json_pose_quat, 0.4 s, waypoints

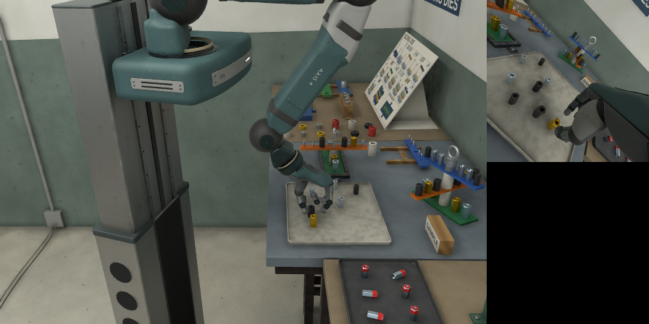R 310 115 58, 0 0 -100, 93 37 0, 15, tips 15 26 124, 15 68 125, 6 44 74. Base. Camera 507 -787 662, -34 82 -46, 93 36 -4
{"arm": {"position": [0.310, 0.115, 0.058], "rotation": [0.001, 0.562, 0.827, 0.000], "gripper": 0.015, "thumb": [0.015, 0.026, 0.124], "index": [0.015, 0.068, 0.125], "middle": [0.006, 0.044, 0.074]}, "base": [0.000, 0.000, 0.000]}

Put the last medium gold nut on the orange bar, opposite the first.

{"arm": {"position": [0.308, 0.119, 0.034], "rotation": [0.001, 0.558, 0.830, 0.001], "gripper": 0.014, "index": [0.016, 0.068, 0.125]}}
